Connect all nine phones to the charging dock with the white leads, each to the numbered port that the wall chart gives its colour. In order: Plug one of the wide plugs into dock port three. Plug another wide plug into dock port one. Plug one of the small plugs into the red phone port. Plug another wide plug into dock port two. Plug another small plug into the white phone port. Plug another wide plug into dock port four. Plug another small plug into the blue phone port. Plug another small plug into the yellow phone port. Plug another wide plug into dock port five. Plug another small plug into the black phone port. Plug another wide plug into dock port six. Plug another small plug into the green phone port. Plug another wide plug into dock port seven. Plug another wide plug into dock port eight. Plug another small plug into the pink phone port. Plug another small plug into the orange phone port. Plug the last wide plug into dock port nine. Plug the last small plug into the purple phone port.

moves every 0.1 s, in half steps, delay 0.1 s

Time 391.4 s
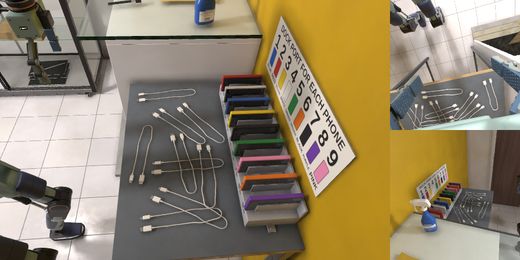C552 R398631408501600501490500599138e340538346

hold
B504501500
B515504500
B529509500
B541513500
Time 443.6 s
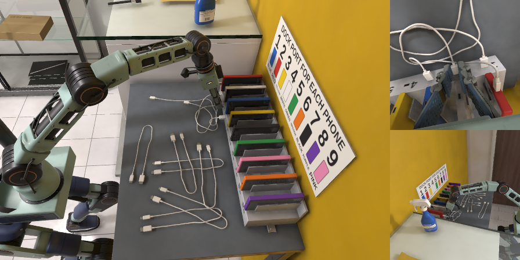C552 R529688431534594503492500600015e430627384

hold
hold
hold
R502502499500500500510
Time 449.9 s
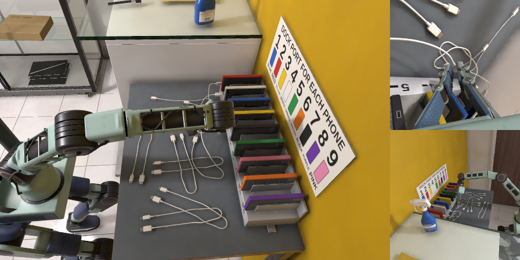C552 R519682404497577563430453554011e435627343

R498490532530540527500
R500492531533538528500
R500492531534536526500
R500494531537536524500
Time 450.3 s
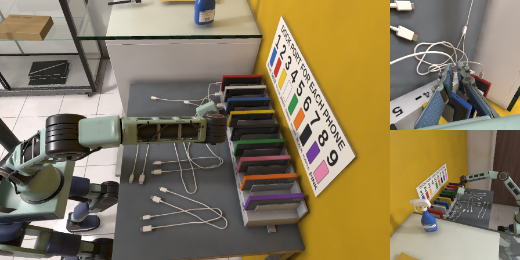C552 R519680411503561579460428556011e432625338

R498494530540536521500
R497494528543534519500e480498452
R500496528544532516500e487510446
R503498529544532513500
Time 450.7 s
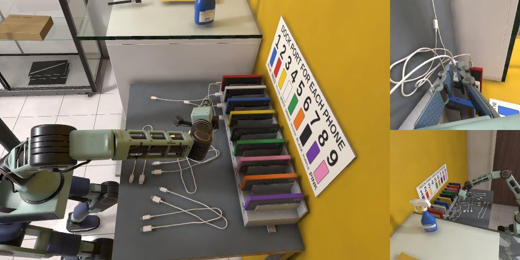C552 R518679418518535592487408537011e428624330

R507498528544530510500
R510498522542528507500
R518500516535522505500
R523500512524514501500
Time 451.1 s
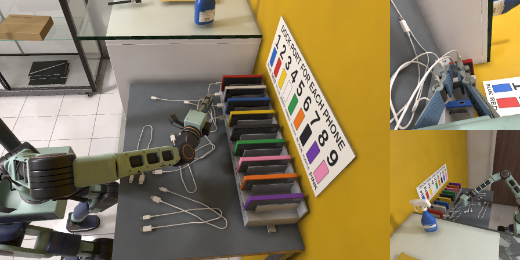C552 R520678424537507593500400508011e429632317

R523500510513508500500
R517498505
R508498501
hold
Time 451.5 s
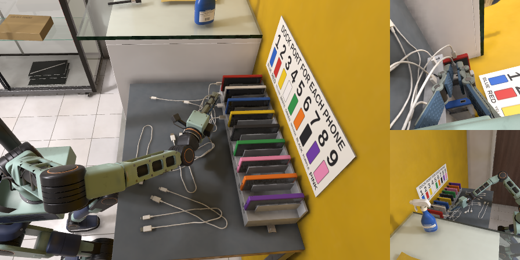C552 R525678425541500591501400499011e433640314

hold
R504500499
R511500501
R517500502498500501500
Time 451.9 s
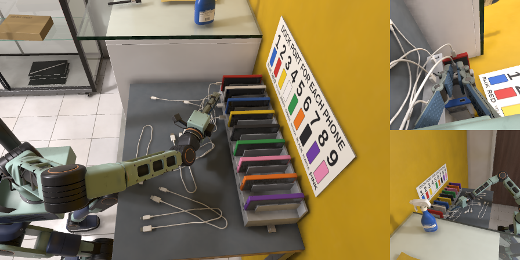C552 R526678425541500591500400500011e433640314

R521500501
R521498501
R521500501
hold
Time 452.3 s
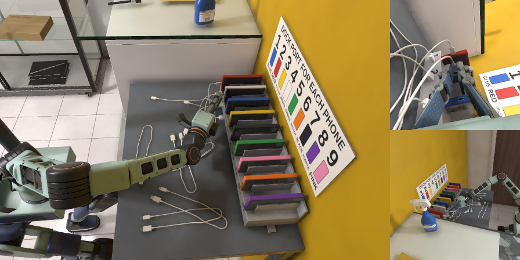C552 R529678426540501592501400500011e435640316

hold
R504502499500504500500
R499502498
hold
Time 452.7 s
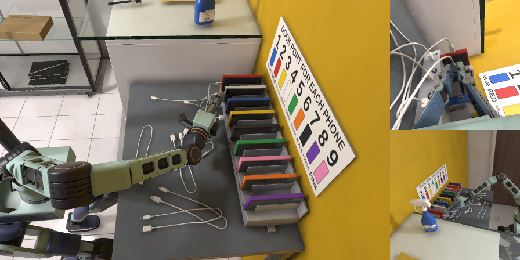C552 R529678426541500591500400500011e436641317

hold
hold
R499502498500500500514
hold
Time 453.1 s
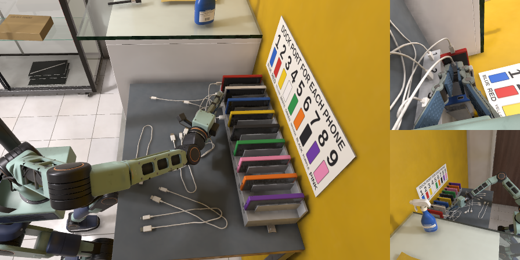C552 R529678425541500591500400500011e435641316

R500500500
hold
hold
hold
R495500491
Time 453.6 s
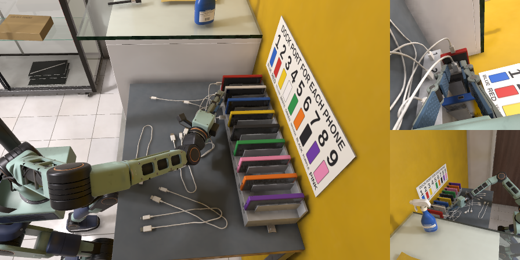C552 R529678425541500591501400500025e435641316

R489498480
R485492469493494498500
R481484464485486497500
R481474467475478497500
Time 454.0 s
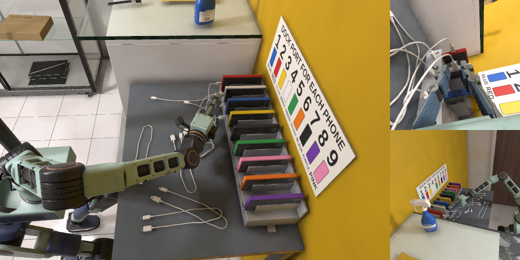C552 R527677420539503592499400504025e433638315

R481468474466470496500
R481464479460464491500
R479468481458462490500
R478478479459462487500
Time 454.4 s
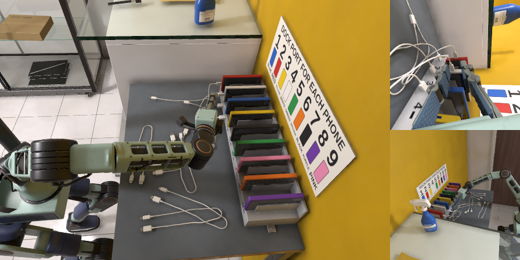C552 R522670414518526595490405528025e428628324

R476494480460464486500
R475506482461462483500
R476516483462462479500
R476524483464464478500
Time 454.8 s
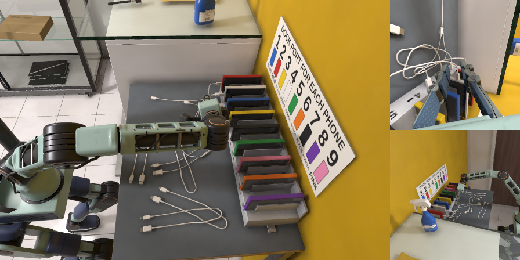C552 R517669410499550586472417548025e432627334

R475524484466464476500
R473524486466462474500
R472526484466462471500
R472528484468464470500
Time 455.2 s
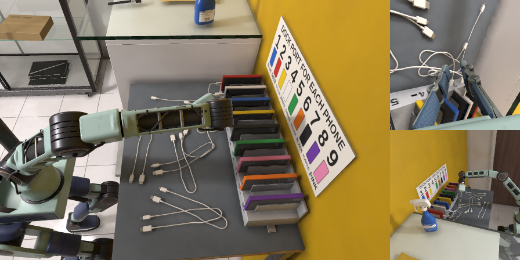C552 R512674407489572568444439556025e434626341

R470526485469464468500
R471528483472464466500
R468528482474466464500
R468526482477468465500
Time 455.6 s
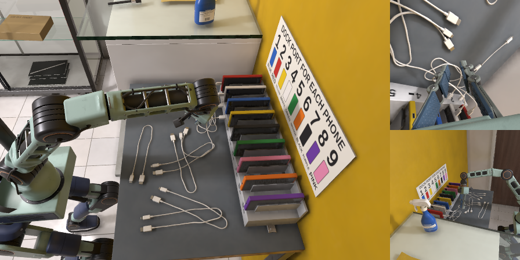C552 R505681403495589545415473545025e426618345

R471524483480470465500
R479520486487478474500
R487512493492486483500
R495506497497492493500
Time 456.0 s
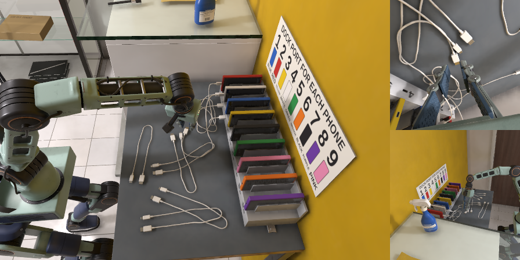C552 R499686399509594534404498529025e412609346

hold
hold
hold
R501504514
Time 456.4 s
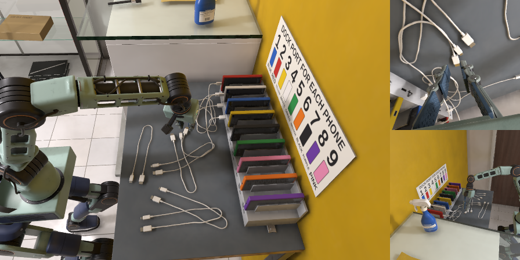C552 R499686399510594533404501527025e410608347

R503510529
R503520529
R502528519
R502530509
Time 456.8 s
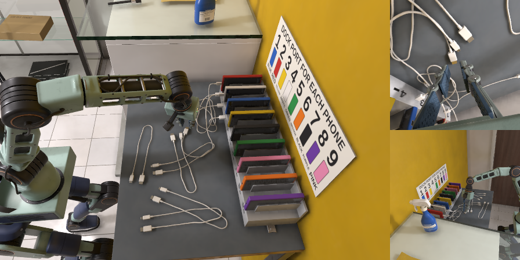C552 R499690404510594533404500527025e412609348

R500528503
R497516493
R495506484
R494498477
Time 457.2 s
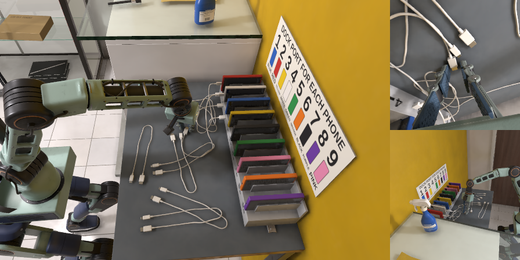C552 R499695404510594533404500527025e414610348

R494500477
R495502484
R498502488
hold
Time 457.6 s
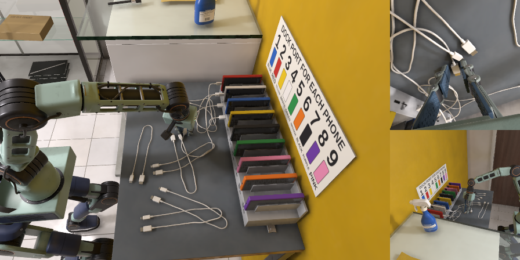C552 R498695400510594534404500527025e411609346

hold
hold
hold
hold
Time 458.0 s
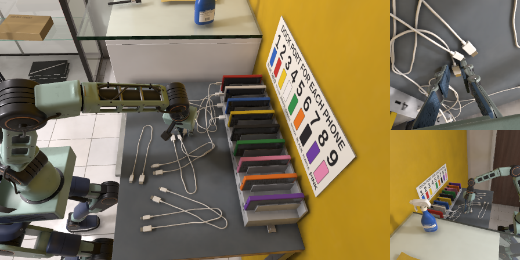C552 R498695399510594533404500527025e411609346

R500500500500500500475
hold
hold
hold
